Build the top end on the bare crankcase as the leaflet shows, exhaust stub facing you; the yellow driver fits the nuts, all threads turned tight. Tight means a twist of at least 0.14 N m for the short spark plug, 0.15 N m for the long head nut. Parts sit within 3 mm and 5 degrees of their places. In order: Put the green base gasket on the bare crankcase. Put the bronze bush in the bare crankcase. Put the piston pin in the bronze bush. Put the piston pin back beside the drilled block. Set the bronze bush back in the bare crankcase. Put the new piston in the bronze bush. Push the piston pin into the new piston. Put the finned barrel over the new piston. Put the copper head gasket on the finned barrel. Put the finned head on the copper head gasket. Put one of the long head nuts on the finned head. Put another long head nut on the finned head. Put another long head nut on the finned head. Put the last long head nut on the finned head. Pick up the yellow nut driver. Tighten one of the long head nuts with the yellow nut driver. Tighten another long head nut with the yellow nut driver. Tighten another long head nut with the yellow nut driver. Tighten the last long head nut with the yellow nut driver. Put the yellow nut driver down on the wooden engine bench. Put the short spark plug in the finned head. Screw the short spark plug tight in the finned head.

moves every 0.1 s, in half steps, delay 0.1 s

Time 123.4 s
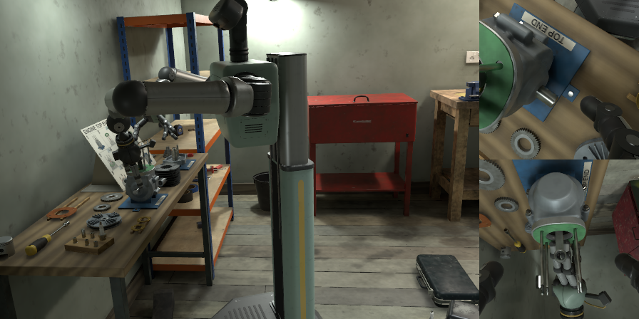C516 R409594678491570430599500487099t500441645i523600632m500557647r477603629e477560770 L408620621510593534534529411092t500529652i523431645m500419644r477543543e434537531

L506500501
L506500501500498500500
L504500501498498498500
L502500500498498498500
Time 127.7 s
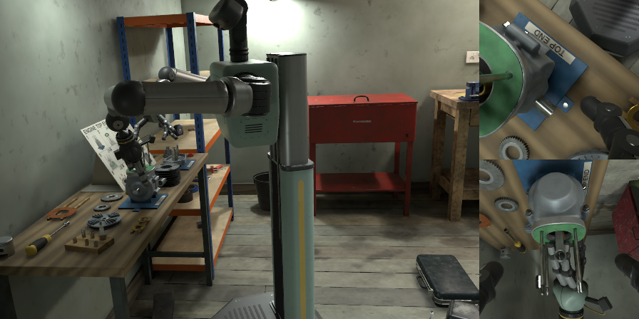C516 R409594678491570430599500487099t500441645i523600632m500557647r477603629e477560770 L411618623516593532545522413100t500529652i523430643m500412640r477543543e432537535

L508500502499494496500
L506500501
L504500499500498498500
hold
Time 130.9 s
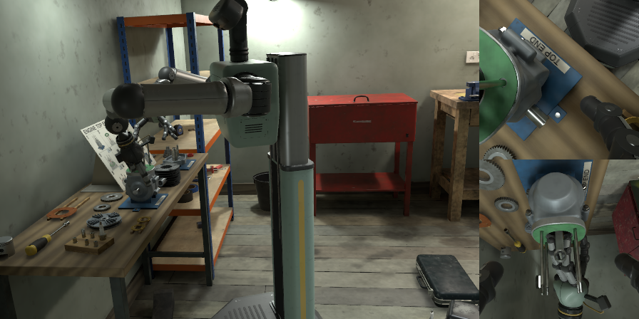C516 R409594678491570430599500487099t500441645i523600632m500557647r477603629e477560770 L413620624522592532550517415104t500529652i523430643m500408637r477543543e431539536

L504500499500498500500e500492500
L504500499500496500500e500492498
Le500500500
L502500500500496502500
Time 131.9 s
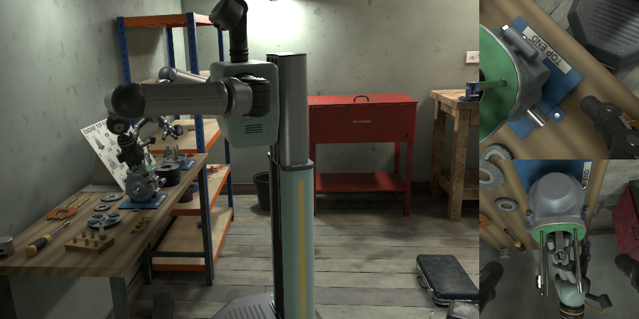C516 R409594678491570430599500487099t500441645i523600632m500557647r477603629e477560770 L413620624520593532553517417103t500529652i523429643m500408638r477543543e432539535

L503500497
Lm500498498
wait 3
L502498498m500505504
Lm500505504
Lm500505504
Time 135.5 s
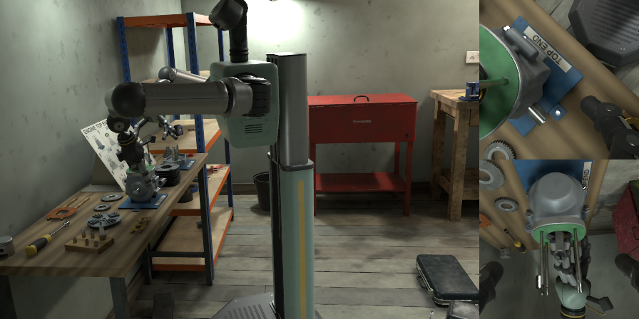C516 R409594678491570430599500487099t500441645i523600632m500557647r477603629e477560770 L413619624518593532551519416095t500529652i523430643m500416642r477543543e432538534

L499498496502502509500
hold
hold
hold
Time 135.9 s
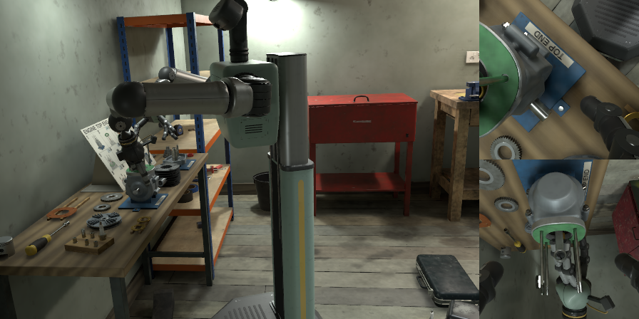C516 R409594678491570430599500487099t500441645i523600632m500557647r477603629e477560770 L412619623515593533550522416095t500529652i523430643m500416643r477543543e433538533

L500498498500502502500
L499498496501504506500
L497498493500506508500
L497498493500508510500
L497498493500508510500
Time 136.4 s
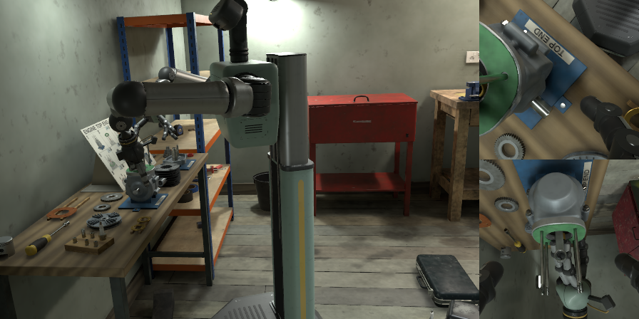C516 R409594678491570430599500487099t500441645i523600632m500557647r477603629e477560770 L412619622512594532546524414095t500529652i523430643m500417643r477543543e433537532

L497498493498506508500
L495498493498506508500
L495500495500508510500
L495500493500506510500
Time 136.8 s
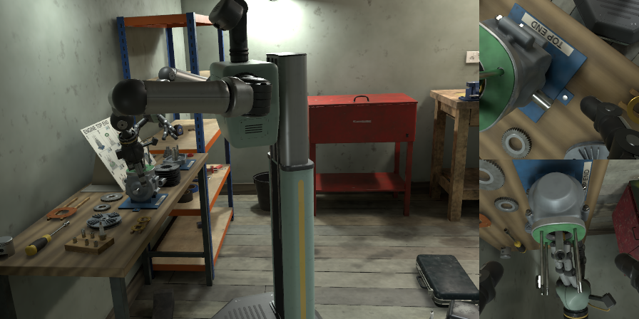C516 R409594678491570430599500487099t500441645i523600632m500557647r477603629e477560770 L410619621508595531540526412095t500529652i523430643m500417643r477543543e434536532

L495498493500506508500
L495498493500506508500
L495500493500508508500
L497500495501506506500
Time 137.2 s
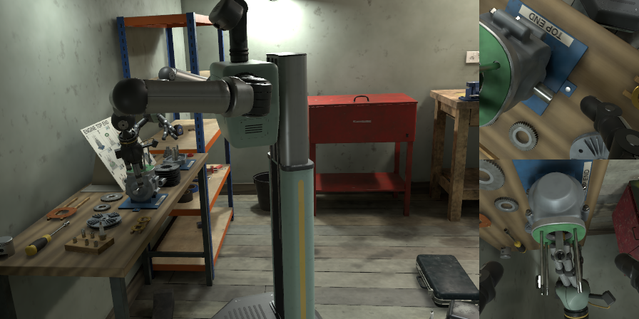C516 R409594678491570430599500487099t500441645i523600632m500557647r477603629e477560770 L409619620503595531533528410095t500529652i523430643m500417643r477543543e434535530

L500500498499502504500
L502500498
L502500498
L502500498
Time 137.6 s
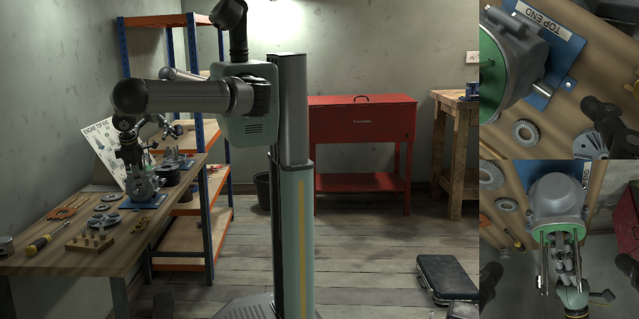C516 R409594678491570430599500487099t500441645i523600632m500557647r477603629e477560770 L408619620501595530531528409095t500529652i523430643m500417643r477543543e434535530

L502500500500498502500
hold
L502498500500498502500
L502498500
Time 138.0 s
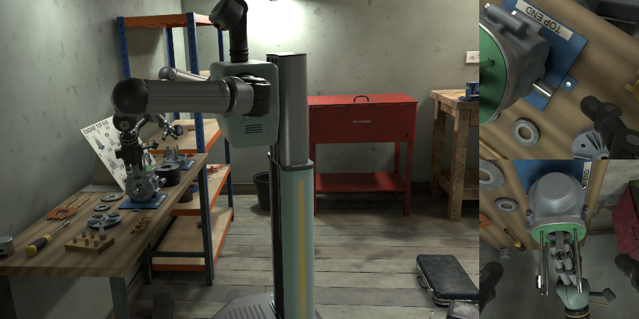C516 R409594678491570430599500487099t500441645i523600632m500557647r477603629e477560770 L408619620500595530532529410095t500529652i523430643m500417643r477543543e434535531

L502498500500498502500
L502498500
L502498500499500504500
L502498500
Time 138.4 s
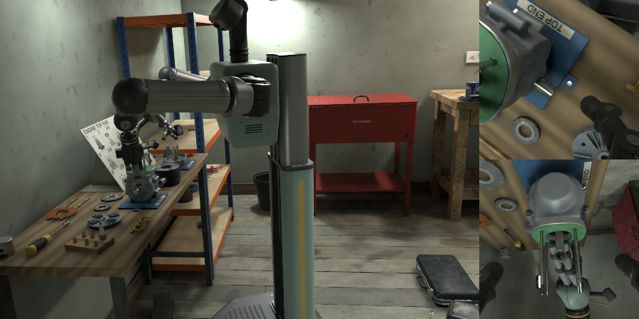C516 R409594678491570430599500487099t500441645i523600632m500557647r477603629e477560770 L408619620498595530532529410095t500529652i523430643m500417643r477543543e434535531

L502498500500498502500
hold
L502500500500498502500
L502498500
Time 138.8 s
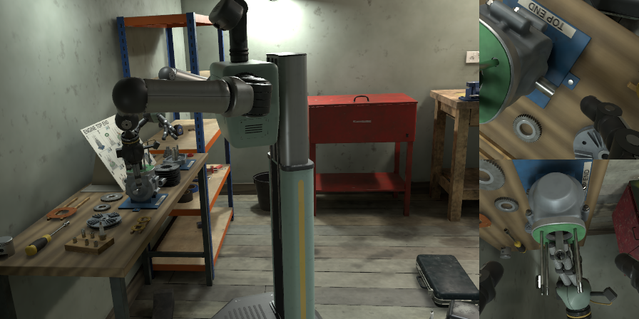C516 R409594678491570430599500487099t500441645i523600632m500557647r477603629e477560770 L408619621497596529533529410095t500529652i523429643m500417643r477543543e434535531

hold
L502496498500500498500
L503496497503500497500
L505498497503498495500
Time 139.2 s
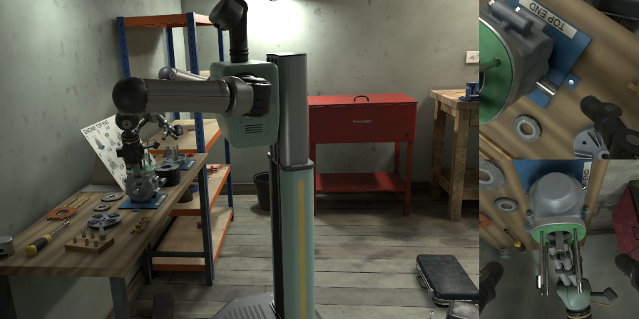C516 R409594678491570430599500487099t500441645i523600632m500557647r477603629e477560770 L408619621498595530533529410095t500529652i523429643m500417643r477543543e434535531

L508498500501498494500
L510498502502498492500
L510498502502496492500
L508500502502496492500
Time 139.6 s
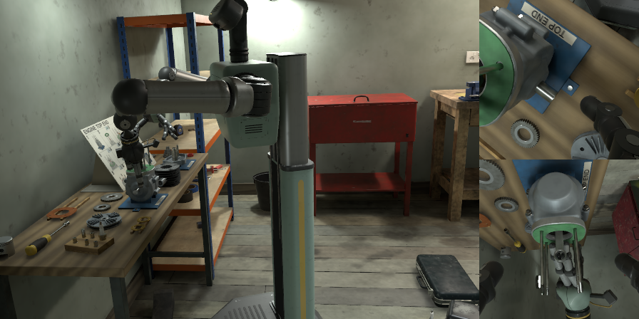C516 R409594678491570430599500487099t500441645i523600632m500557647r477603629e477560770 L409619621502595531537528412095t500529652i523429643m500417643r477543543e434536531

L508498502502496492500
L508498502502496492500
L508498502502496492500
L508498502500496492500
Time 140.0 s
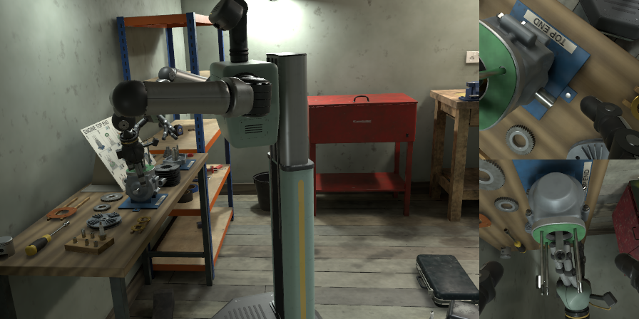C516 R409594678491570430599500487099t500441645i523600632m500557647r477603629e477560770 L411619622507594532541527413095t500529652i523429643m500417643r477543543e434537531

L508498502500496492500
L508498502500496490500
L508498502500496490500
L508498502501496494500
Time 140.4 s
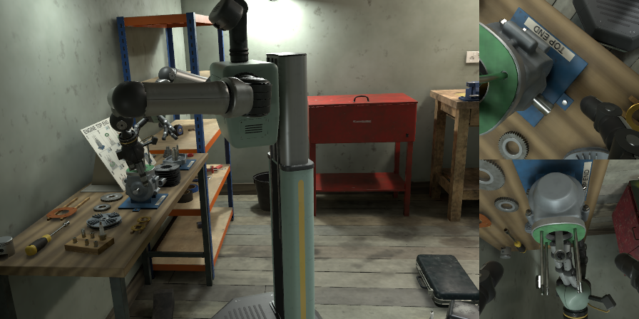C516 R409594678491570430599500487099t500441645i523600632m500557647r477603629e477560770 L412619623513594532546523414095t500529652i523429643m500416643r477543543e433538533

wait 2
Lm500500499
Lm500496498
Lm500495497
Lm500494497
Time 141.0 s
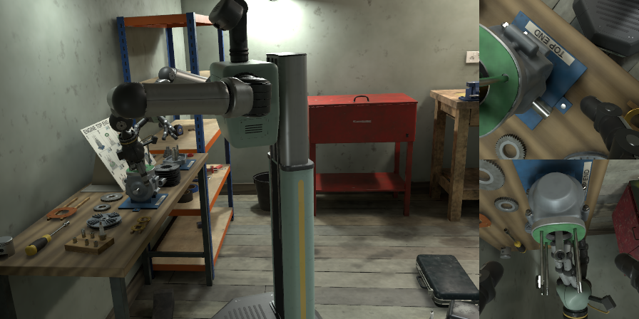C516 R409594678491570430599500487099t500441645i523600632m500557647r477603629e477560770 L412619623513593533547523415099t500529652i523429643m500413641r477543543e433538532

hold
Lm500497498
Lm500498498
hold
Lm500498498
hold
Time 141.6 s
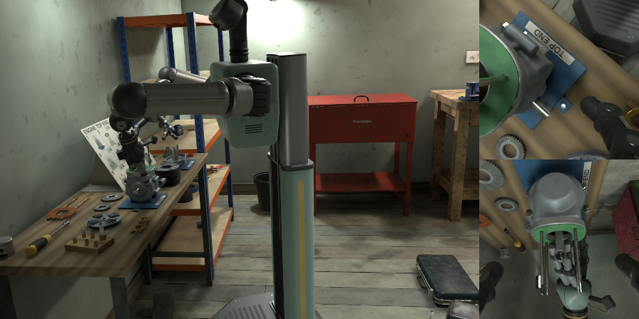C516 R409594678491570430599500487099t500441645i523600632m500557647r477603629e477560770 L412619623513593533547523415103t500529652i523429643m500409638r477543543e433538532

hold
Lm500499499
Lm500499500
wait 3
Lm500500499
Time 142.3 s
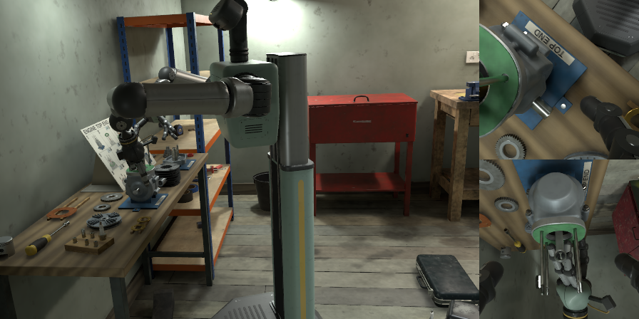C516 R409594678491570430599500487099t500441645i523600632m500557647r477603629e477560770 L412619623513593533547523415105t500529652i523429643m500407636r477543543e433538532

Lm500499499
Lm500499499
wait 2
L502498498500500498500
L504500501499498496500
L508500502497496493500
L508500502498494491500
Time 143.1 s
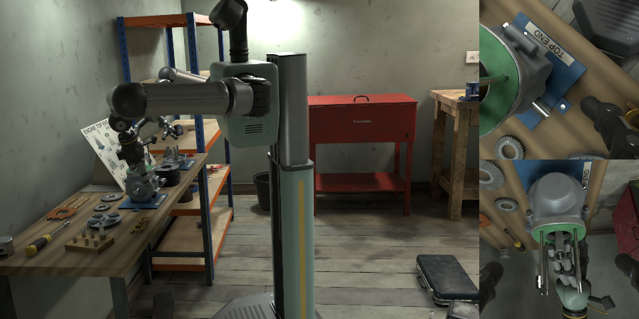C516 R409594678491570430599500487099t500441645i523600632m500557647r477603629e477560770 L412619623515593533548522415105t500529652i523429643m500406636r477543543e432538534

L506500501500494492500
L506500501499496494500
L506500499499496494500
hold
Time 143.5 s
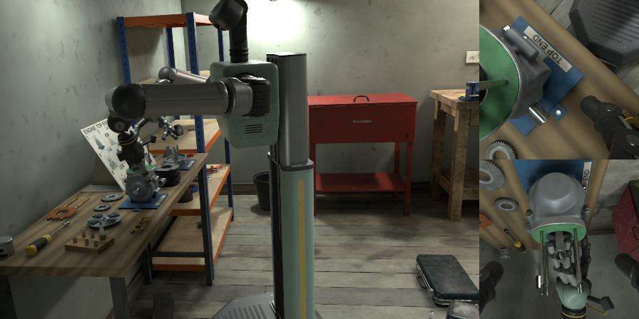C516 R409594678491570430599500487099t500441645i523600632m500557647r477603629e477560770 L413619624519593532553518417105t500529652i523429643m500406636r477543543e432539535

L504500499
L504500499
L504502499e500492502
Le500494502
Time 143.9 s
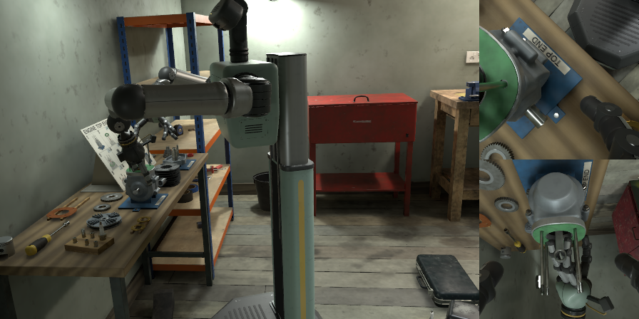C516 R409594678491570430599500487099t500441645i523600632m500557647r477603629e477560770 L414619624520592532553517417105t500529652i523429643m500406636r477543543e432539535

L502500500
hold
L502500498
L502500498
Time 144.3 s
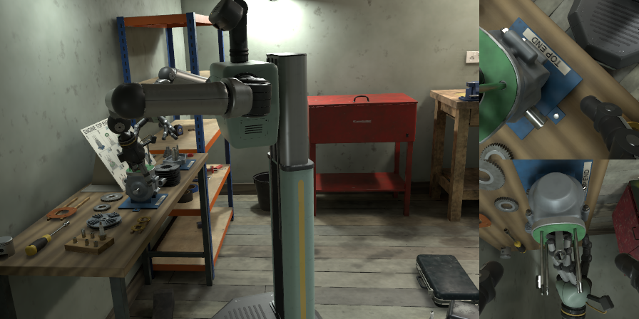C516 R409594678491570430599500487099t500441645i523600632m500557647r477603629e476560770 L414620624520592532553517417105t500529652i523429643m500406636r477543543e432539535

L502500498
L502500498
hold
L502500498
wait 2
L502500498500498498500
L502500498500496498500
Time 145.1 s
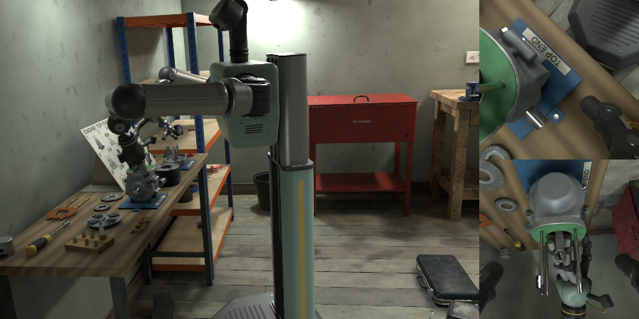C516 R409594678491570430599500487099t500441645i523600632m500557647r477603629e476560770 L414620624520592533554517418105t500529652i523429643m500406636r477543543e432539535

hold
L504498499498498498500
L504498499498496498500
hold
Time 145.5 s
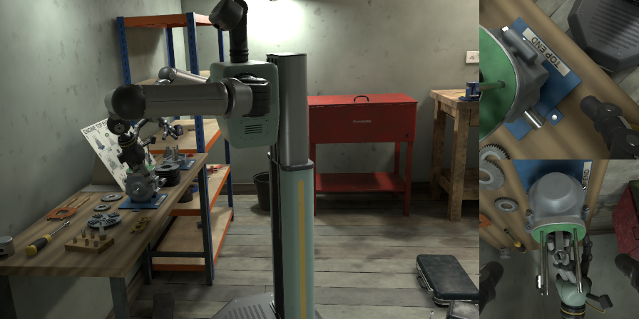C516 R409594678491570430599500487099t500441645i523600632m500557647r477603629e476560770 L414620624521592533556516419105t500529652i523429643m500406636r477543543e432539535

hold
L502500498m500501501
hold
Lm500502502
Lm500505504
hold
Lm500505503
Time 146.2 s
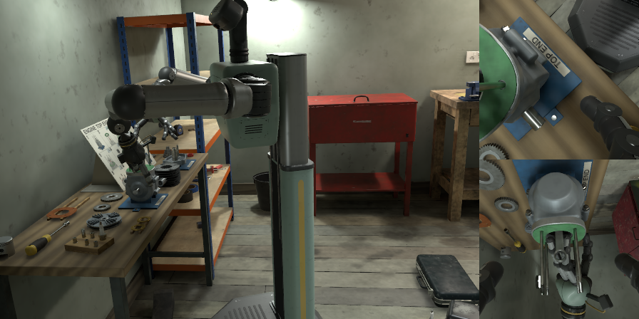C516 R409594678491570430599500487099t500441645i523600632m500557647r477603629e476560770 L414620624521592533557516419104t500529652i523429643m500407637r477543543e432540535

Li500500501
Li500499500
Li500500499
Li500500499
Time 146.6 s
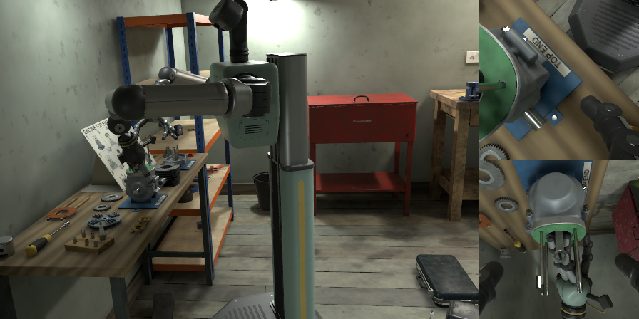C516 R409594678491570430599500487099t500441645i523600632m500557647r477603629e476560770 L414620624521592533556516419102t500529652i523429643m500409638r477543543e432540535

Li500500501
Li500500501
hold
hold
L500500498500500502500
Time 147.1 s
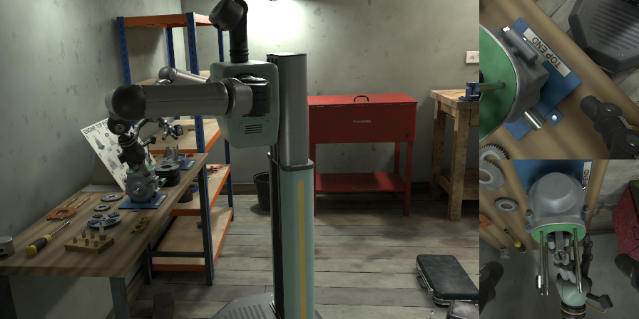C516 R409594678491570430599500487099t500441645i523600632m500557647r477603629e476560770 L414620624521592533556516419103t500529652i523429643m500409638r477543543e432540535

L500500498499502504500
L500500498501502504500
L500500498501502504500
L498500498501502504500
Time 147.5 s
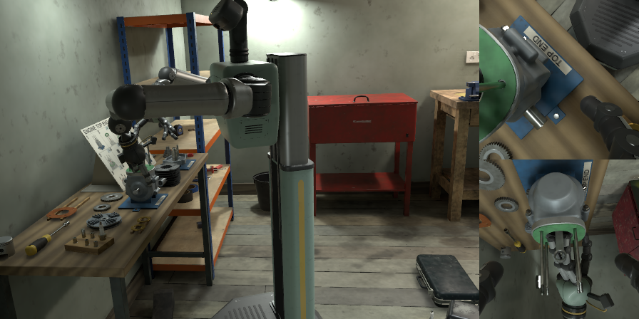C516 R409594678491570430599500487099t500441645i523600632m500557647r477603629e476560770 L414621624518593533554519418102t500529652i523429643m500410639r477543543e432540534

L498500498499504504500m500501501
hold
hold
hold
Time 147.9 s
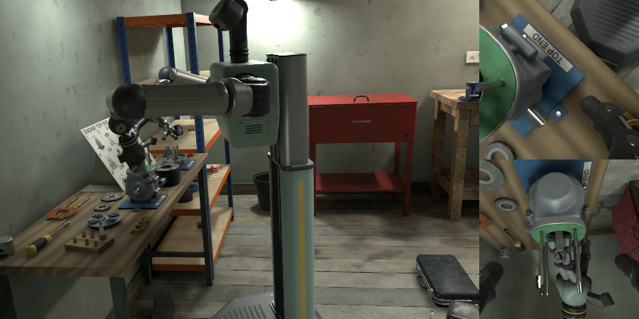C516 R409594678491570430599500487099t500441645i523600632m500557647r477603629e476560770 L413621624517593533553519417102t500529652i523429643m500410639r477543543e432539534

L502500498502500502500
L500500498
L500498498499502504500
L500498498499502504500
Li500501500
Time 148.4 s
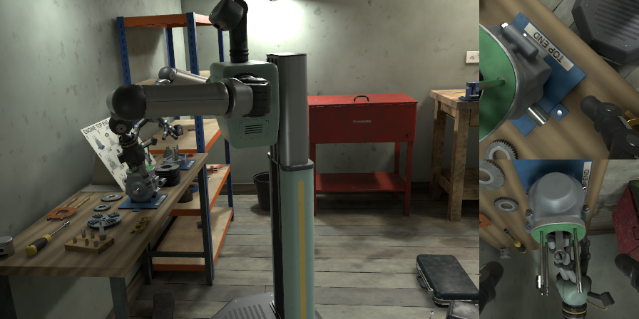C516 R409594678491570430599500487099t500441645i523600632m500557647r477603629e476560770 L413621624515593533551521417101t500529652i523429643m500410639r477543543e432539534

L502498498m500502501
hold
Lm500503502
L502496498
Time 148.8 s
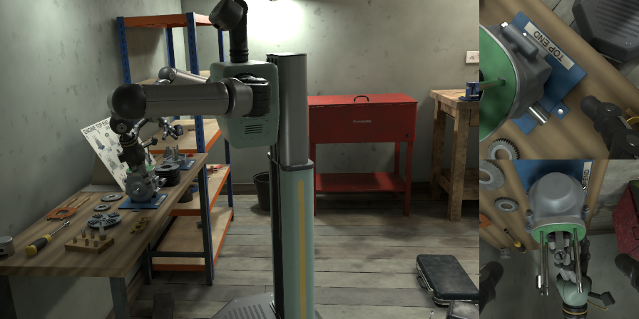C516 R409594678491570430599500487099t500441645i523600632m500557647r477603629e476560770 L413621624515593533551521417100t500529652i523429643m500411640r477543543e432539534

Lm500503502
L502496498
Lm500504502
L502496498
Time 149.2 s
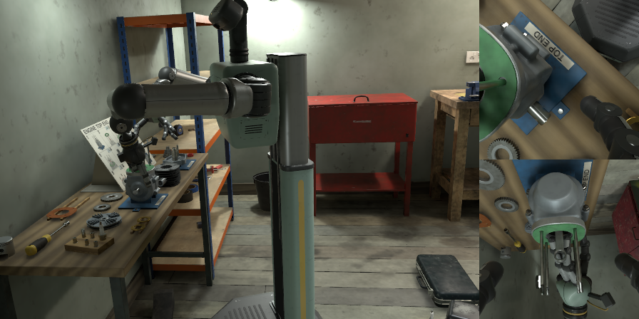C516 R409594678491570430599500487099t500441645i523600632m500557647r477603629e476560770 L413620624515593533551521417098t500529652i523430643m500413641r477543543e432539534

hold
hold
hold
hold
hold
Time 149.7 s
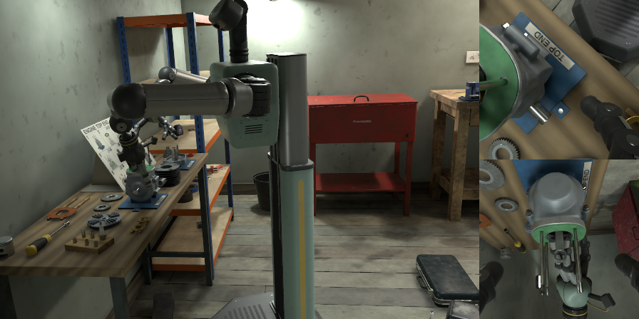C516 R409594678491570430599500487099t500441645i523600632m500557647r477603629e476560770 L413620624515593533551521417097t500529652i523430643m500415642r477543543e432539534

L502500498
L502502498502500502500
hold
hold
L502500498
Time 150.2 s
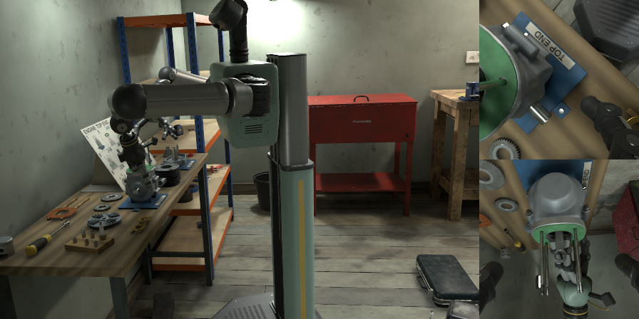C516 R409594678491570430599500487099t500441645i523600632m500557647r477603629e476560770 L413620624514593533551522417097t500529652i523430643m500414641r477543543e433539533

L502502498
L500502498500500502500
hold
hold
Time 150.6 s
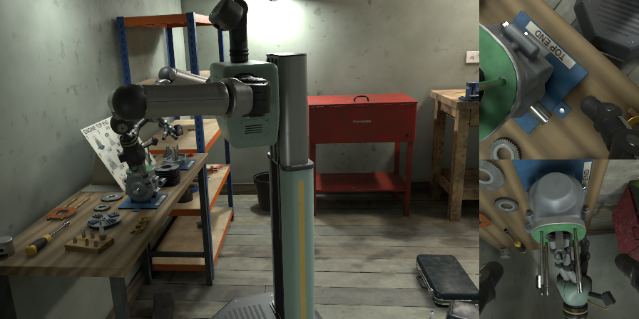C516 R409594678491570430599500487099t500441645i523600632m500557647r477603629e476560770 L413621624513593533551523417097t500529652i523430643m500414641r477543543e433539533

L502500498
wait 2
L502500498500500502500
L500500498500502502500
L500500498500502502500
L502500498500502502500
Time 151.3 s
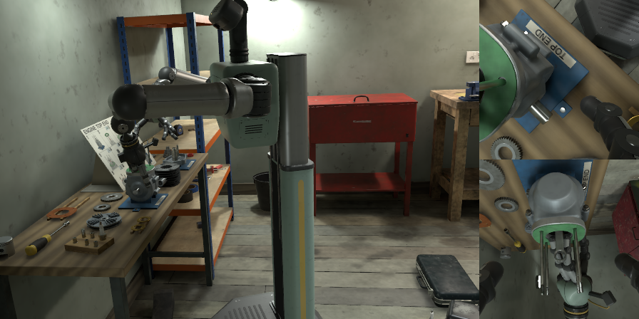C516 R409594678491570430599500487099t500441645i523600632m500557647r477603629e476560770 L412621624513593533550523416097t500529652i523430643m500414641r477543543e433539533

L502498498
hold
L502496498
hold
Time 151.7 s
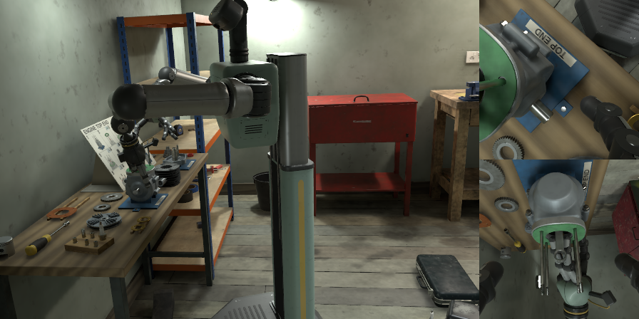C516 R409594678491570430599500487099t500441645i523600632m500557647r477603629e476560770 L412621624512594533549523416097t500529652i523430643m500414641r477543543e433539533

L502496498
hold
L502496498
L502496500
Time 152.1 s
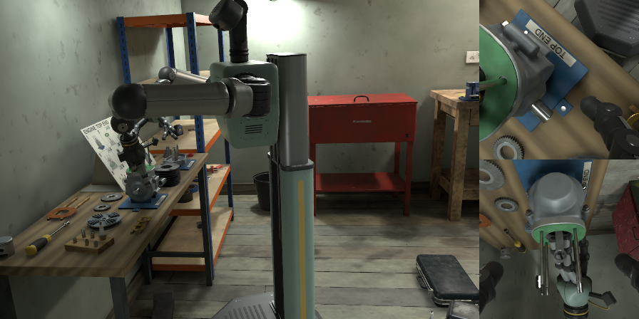C516 R409594678491570430599500487099t500441645i523600632m500557647r477603629e476560770 L412620624512594533549523416097t500529652i523430643m500415642r477543543e433539533

L502496500
L502496498
hold
hold
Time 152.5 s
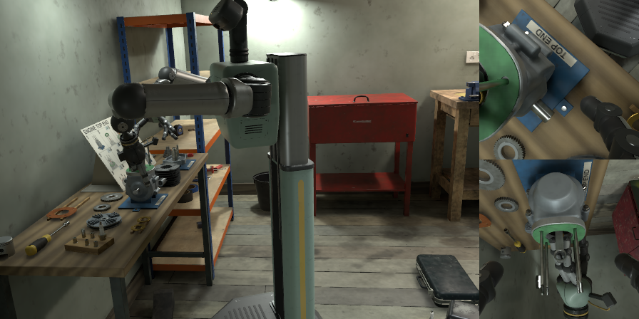C516 R409594678491570430599500487099t500441645i523600632m500557647r477603629e476560770 L412620624512594533549523416096t500529652i523430643m500415642r477543543e433539533

hold
L502496498502500502500
hold
L504496499
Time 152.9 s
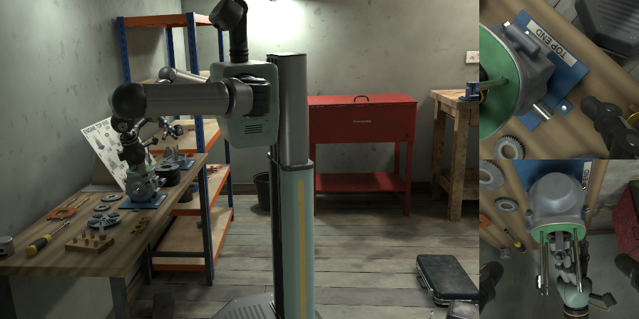C516 R409594678491570430599500487099t500441645i523600632m500557647r477603629e476560770 L412619624511593534549524416096t500529652i523430643m500416642r477543543e433539532

L502496498500500502500
L502496498
hold
hold
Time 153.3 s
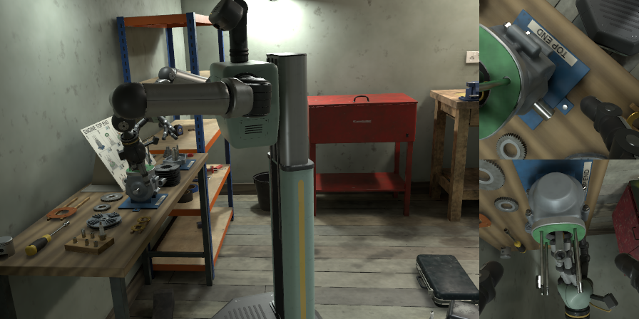C516 R409594678491570430599500487099t500441645i523600632m500557647r477603629e476560770 L413619624511594533548524416095t500529652i523430643m500416642r477543543e433538532

hold
L499498496499504504500
L497498493499506506500
L495498493499506506500
L495498493501506506500
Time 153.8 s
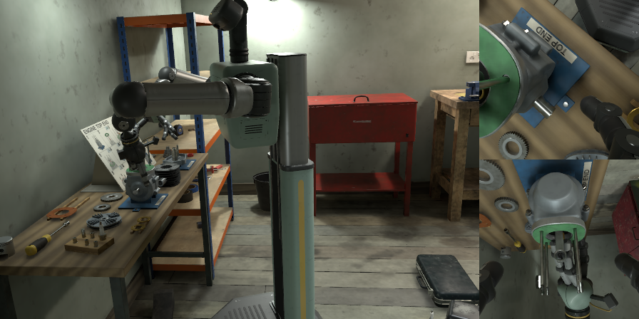C516 R409594678491570430599500487099t500441645i523600632m500557647r477603629e476560770 L412619623509594532545525414095t500529652i523430643m500416642r477543543e433537532

L496498491501506506500
L496498491499506506500
L495498493499508506500
L495498495498508508500
